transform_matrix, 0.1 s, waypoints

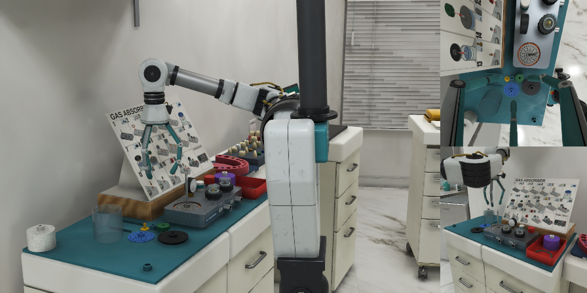R 459 -471 183, -1 1 -100, -75 66 1, 73, tips 0 -43 199, 37 21 199, -37 21 199. Base. Camera -52 1100 665, 20 -95 -24, -98 -20 -1
matrix: -0.656 -0.755 -0.005 0.459 -0.755 0.656 0.007 -0.471 -0.002 0.009 -1.000 0.183; gripper: 0.073; thumb: 0.000 -0.043 0.199; index: 0.037 0.021 0.199; middle: -0.037 0.021 0.199
base: 0.000 0.000 0.000

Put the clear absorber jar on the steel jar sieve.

matrix: -0.645 -0.765 -0.004 0.503 -0.765 0.645 0.002 -0.432 0.001 0.005 -1.000 0.168; gripper: 0.099; thumb: 0.000 -0.057 0.199; index: 0.049 0.028 0.199; middle: -0.049 0.029 0.199
base: 0.000 -0.001 0.000
